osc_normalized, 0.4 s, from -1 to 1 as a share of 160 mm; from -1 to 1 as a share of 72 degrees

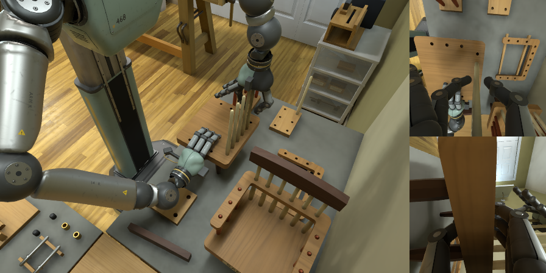R 427 -68 133, 1 100 1, -2 -1 100, 20, tips 0 -19 145, 23 18 146, 0 18 146, -23 18 146. L 508 21 246, 2 -1 -100, 100 -2 2, 22, tips 0 20 145, 23 -102 130, 0 -19 147, -23 -102 130. Base. Camera 694 -523 823, -33 52 -79, 84 54 0

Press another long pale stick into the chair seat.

[0.004, 0.000, -0.002, 0.000, 0.000, 0.000, 0.92, 0.000, 0.000, 0.000, 0.000, 0.000, 0.000, 0.000, 0.000, 0.000, 0.000, 0.000, 0.000, 0.004, -0.001, 0.224, 0.000, 0.000, 0.000, 0.66, 0.000, 0.000, 0.000, 0.000, 0.000, 0.000, 0.000, 0.000, 0.000, 0.000, 0.000, 0.000, 0.000, 0.000, 0.000]
